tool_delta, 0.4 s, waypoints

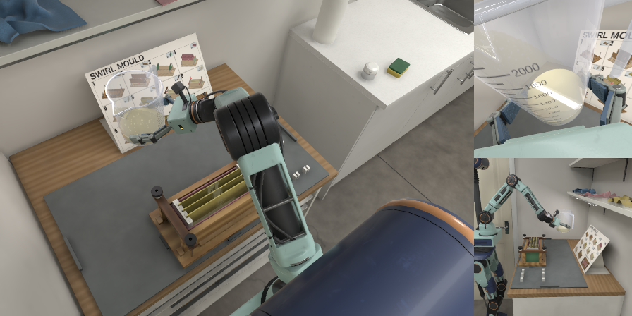R -222 792 675, -88 44 15, 17 0 99, 127. Base. Camera 1052, 6 82 57, 100 -8 0

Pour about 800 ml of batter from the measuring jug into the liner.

R541464580479500510491 B500500500
